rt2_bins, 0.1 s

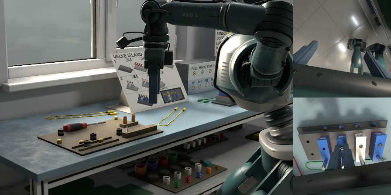R -21 -760 83, -1 0 -100, 52 86 -1, 8. L 347 370 259, 0 0 -100, 0 -100 0, 110. Base. Camera 287 1441 475, 7 -98 -21, -100 -8 1

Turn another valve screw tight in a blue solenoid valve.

0 128 128 128 128 128 128 255 128 128 128 128 128 128 0 128 128 128
